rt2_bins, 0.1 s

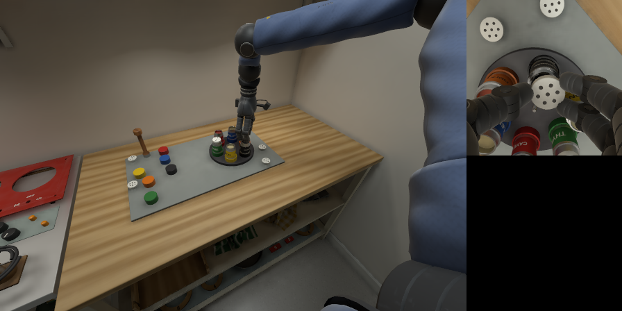R 759 -284 994, -1 0 -100, -77 64 1, 25, tips 0 -23 175, 15 25 178, -15 24 178. Base. Camera 139 -31 1434, 73 -23 -64, -30 -95 0

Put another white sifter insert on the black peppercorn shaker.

0 128 128 128 128 128 128 238 128 128 128 128 128 128 128 128 128 128 128 128
